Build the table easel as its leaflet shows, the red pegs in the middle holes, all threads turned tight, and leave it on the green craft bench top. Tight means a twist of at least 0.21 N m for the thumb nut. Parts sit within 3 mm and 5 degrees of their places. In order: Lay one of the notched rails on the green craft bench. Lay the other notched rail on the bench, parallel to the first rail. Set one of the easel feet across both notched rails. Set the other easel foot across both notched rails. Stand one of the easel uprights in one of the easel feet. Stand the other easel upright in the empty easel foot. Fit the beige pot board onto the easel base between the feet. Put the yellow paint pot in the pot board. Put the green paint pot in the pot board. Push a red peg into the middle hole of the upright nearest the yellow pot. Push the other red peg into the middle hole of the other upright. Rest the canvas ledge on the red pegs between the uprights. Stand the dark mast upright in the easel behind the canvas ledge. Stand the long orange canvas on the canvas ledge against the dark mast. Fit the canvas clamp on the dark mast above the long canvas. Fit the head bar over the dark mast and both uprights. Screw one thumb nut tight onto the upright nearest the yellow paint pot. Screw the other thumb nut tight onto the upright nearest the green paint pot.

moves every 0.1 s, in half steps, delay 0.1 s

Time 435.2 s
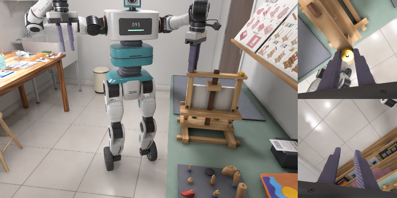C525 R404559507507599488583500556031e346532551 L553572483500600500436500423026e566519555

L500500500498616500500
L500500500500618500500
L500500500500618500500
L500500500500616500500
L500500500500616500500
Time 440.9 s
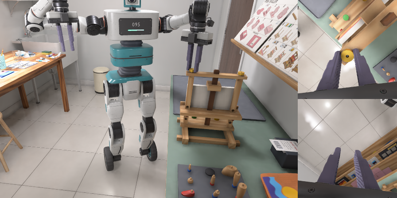C525 R404559507507599488583500556031e346532551 L553572483499600500574500433027e566518556

L500500500500528500500
L500500500500558500500
L500500500500586500500
L500500500500604500500
L500500502500610500500
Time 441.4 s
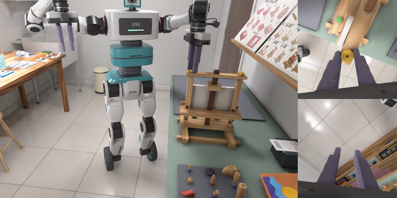C525 R404559507507599488583500556031e346532551 L553572483499600500532500405027e566518556

L500500502500612500500
L500500500500614500500
L500500500500614500500
L500500500500612500500
L500500500498612500500
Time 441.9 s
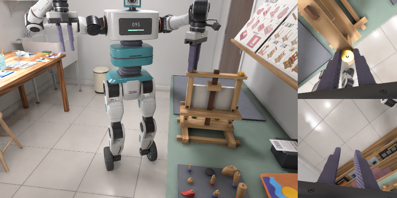C525 R404559507507599488583500556031e346532551 L553572483499600500432500427027e566519555

L500500500498612500500
L500500500500612500500
L500500500500614500500
L500500500498614500500
L500500500498612500500
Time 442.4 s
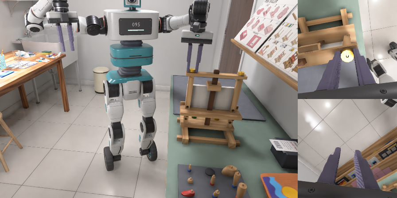C525 R404559507507599488583500556031e346532551 L553572483499600500403499526027e566520555

L500500500500612500500
L500500500500614500500
L500502500500612500500
L500502500500594500500
L502502500500572500500
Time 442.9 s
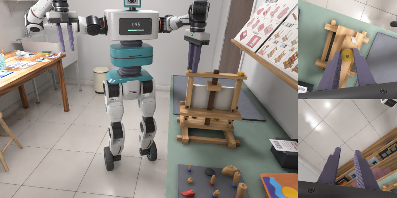C525 R404559507507599488583500556031e346532551 L553572483500600500473500596027e566521555

L500500500500544500500
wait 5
L498500500
hold
hold
L498500500500522500500
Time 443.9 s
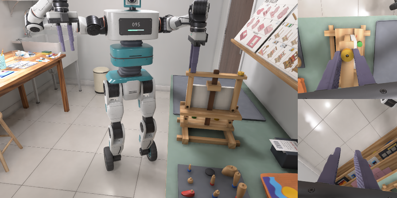C525 R404559507507599488583500556031e346532551 L553572483500600500499500600027e566521555

L498500500500546500500
L500500500500564500500
L500500500500576500500
L500500500500582500500
L500500500500582500500
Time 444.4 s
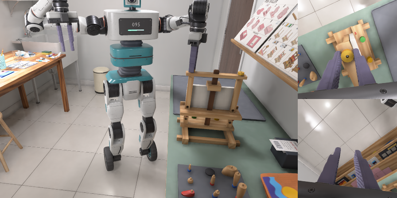C525 R404559507507599488583500556031e346532551 L552572483500600500542500591028e566521555

L500500498500570500500
L500500498500554500500
L500500500498532500500
hold
L500500500500504500500
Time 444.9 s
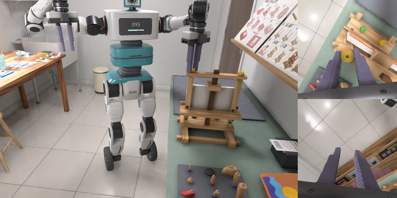C525 R404559507507599488583500556031e346532551 L552572483500600500583500555027e566521555

hold
hold
L500500500500528500500
L500500500500550500500
L500500500500538500500
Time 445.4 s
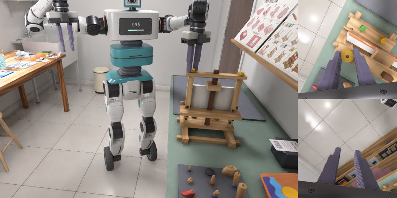C525 R404559507507599488583500556031e346532551 L552572483500600500588500547027e566522555

hold
hold
L500500500500526500500
L500500500500550500500
L500500500500538500500
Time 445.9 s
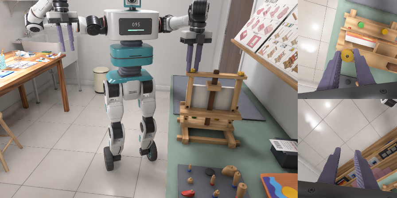C525 R404559507507599488583500556031e346532551 L553572483500600500598500520027e566522555

hold
L500500500500504500500
hold
L500500500500502500515
hold
hold
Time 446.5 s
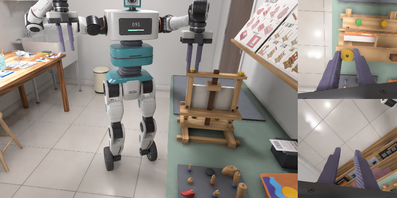C525 R404559507507599488583500556031e346532551 L552572483500600500600500509027e566522555

hold
hold
hold
L500498500
L500486500
L500470500
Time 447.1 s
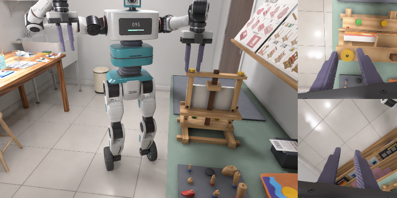C525 R404559507507599488583500556031e346532551 L552572483500600500600500508042e566522555

L500456502
L502446510
L507444532
L516446559e556470542
L523450583e575462565
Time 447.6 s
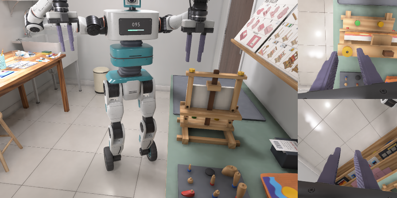C525 R404559507508599488583500556031e346532551 L553560486500600500600500508042e566516557

L524454599e579458581
L524458607e573460587
L524458609e560464589
L524460601e547472580
L522464591e535474575
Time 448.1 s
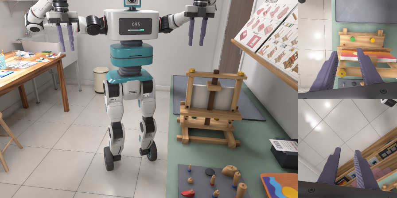C525 R404559507508599489583500556031e346532551 L559547512501600499600500508042e586505578

L517472575e525480563
L514478559e518490547
L510482542e511490534
L507488530e505486528
L503494516e501488516
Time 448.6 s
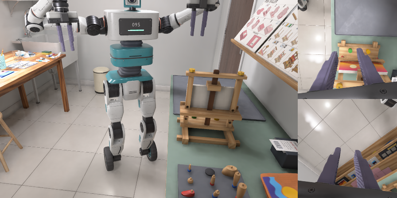C525 R404559507507599488583500556031e346532551 L564540531500600499600500508042e593501595

hold
hold
hold
hold
hold
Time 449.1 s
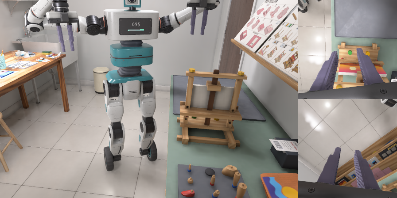C525 R404559507507599488583500556031e346532551 L564539533500600500600500508042e593499597

hold
hold
hold
hold
hold
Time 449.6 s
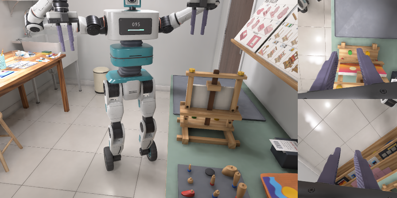C525 R404559507507599488583500556031e346532551 L564539533500600500600500508042e593499597

hold
hold
hold
hold
hold
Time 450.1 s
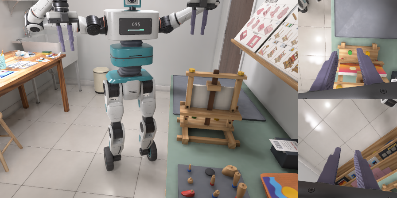C525 R404559507507599488583500556031e346532551 L564539533500600500600500508042e593499597

done
